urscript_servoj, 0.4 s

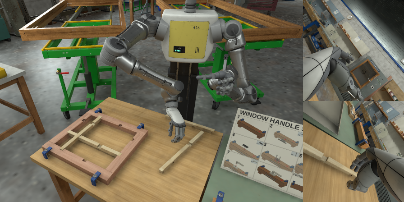R joints 82 36 -103 112 -155 62 -103, 552 -44 94, 24 -21 -95, 79 62 6, 36, tips 14 25 134, 25 77 136, 7 77 136, -11 77 131. L joints 19 23 -31 127 -24 -38 136, 606 72 453, 50 -85 16, -84 -52 -14, 104, tips 9 10 133, 25 -112 135, 6 -113 135, -11 -113 131. Torso joints 778. Base. Camera 1316 -57 821, -82 -11 -56, -13 99 0
servoj([1.4374, 0.6275, -1.8004, 1.9494, -2.7067, 1.0853, -1.7924]) # right
rq_move(167) # right
set_thumb([0.014, 0.025, 0.134]) # right
set_index([0.025, 0.077, 0.136]) # right
set_middle([0.007, 0.077, 0.136]) # right
set_ring([-0.011, 0.077, 0.131]) # right
servoj([0.3256, 0.4034, -0.5414, 2.2165, -0.4274, -0.6546, 2.3805]) # left
rq_move(0) # left
set_thumb([0.009, 0.010, 0.133]) # left
set_index([0.025, -0.112, 0.135]) # left
set_middle([0.006, -0.113, 0.135]) # left
set_ring([-0.011, -0.113, 0.131]) # left
set_torso([0.778])
set_base([0.000, 0.000, 0.0000])

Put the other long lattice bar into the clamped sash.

servoj([1.5066, 0.5022, -1.8535, 1.8236, -2.6432, 0.9181, -1.9805]) # right
set_thumb([0.015, 0.024, 0.134]) # right
set_middle([0.006, 0.077, 0.135]) # right
